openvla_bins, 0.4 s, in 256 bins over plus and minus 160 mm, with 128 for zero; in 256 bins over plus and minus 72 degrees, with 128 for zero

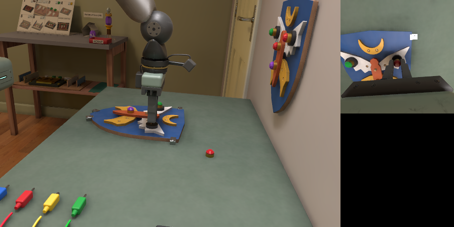R -47 6 768, -7 93 36, -7 35 -93, 19. Camera 332, 6 -93 -36

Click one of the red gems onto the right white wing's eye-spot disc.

128 133 130 128 128 127 37
